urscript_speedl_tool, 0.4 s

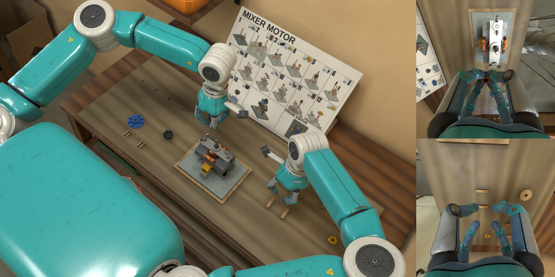R 256 914 439, -1 100 0, 99 1 13, 37, tips 0 -25 123, 24 0 123, 0 25 123, -25 0 124. L 55 826 592, 0 100 0, 9 0 -100, 9, tips 0 12 123, 11 0 123, 0 -11 123, -11 0 123. Base. Camera 1034, 5 84 54, 100 -6 0

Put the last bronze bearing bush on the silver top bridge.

speedl(in_tool([0.000, 0.000, 0.000, 0.00, 0.00, 0.00]), a=5) # right
rq_move(180) # right
set_thumb([0.000, 0.000, 0.000]) # right
set_index([0.000, 0.000, 0.000]) # right
set_middle([0.000, 0.000, 0.000]) # right
set_ring([0.000, 0.000, 0.000]) # right
speedl(in_tool([0.019, 0.089, 0.007, 0.00, 0.00, 0.00]), a=5) # left
rq_move(255) # left
set_thumb([0.000, 0.000, 0.000]) # left
set_index([0.000, 0.000, 0.000]) # left
set_middle([0.000, 0.000, 0.000]) # left
set_ring([0.000, 0.000, 0.000]) # left
set_base([0.000, 0.000, 0.000])
